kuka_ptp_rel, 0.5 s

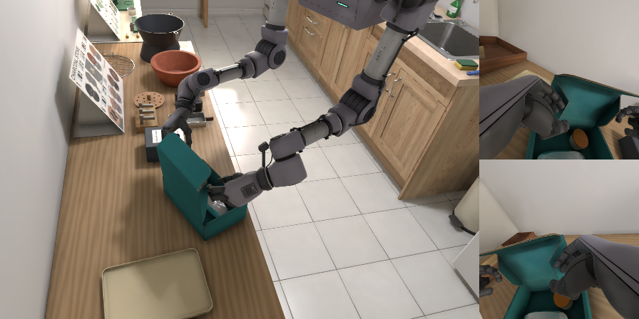R joints 0 -5 91 40 -47 16, 515 -94 990, 14 81 -57, 97 -22 -7, 22, tips 15 28 124, 22 66 125, 5 66 125, -11 40 66, -27 37 59. L joints 2 -4 90 42 -49 15, 518 90 990, 11 -82 -56, -98 -18 8, 23, tips 15 -28 125, 22 -66 125, 5 -66 125, -11 -40 66, -27 -37 60. Torso joints 760. Base. Camera 976 657 1748, -51 -54 -67, -77 63 8

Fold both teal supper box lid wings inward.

R: PTP_REL {A1 4.81, A2 11.79, A3 -3.63, A4 16.01, A5 -9.36, A6 -14.79}
R: GRIP(44.4)
R: SET_thumb({thumb_x 0.1, thumb_y -8.4, thumb_z -0.7})
R: SET_index({index_x 1.5, index_y 13.2, index_z -0.7})
R: SET_middle({middle_x 0.0, middle_y 8.2, middle_z 0.1})
L: PTP_REL {A1 5.17, A2 11.69, A3 -4.37, A4 15.88, A5 -8.98, A6 -15.77}
L: GRIP(45.7)
L: SET_thumb({thumb_x -0.4, thumb_y 10.2, thumb_z -0.1})
L: SET_index({index_x 1.4, index_y -13.6, index_z 0.0})
L: SET_middle({middle_x 0.0, middle_y -8.5, middle_z -0.2})
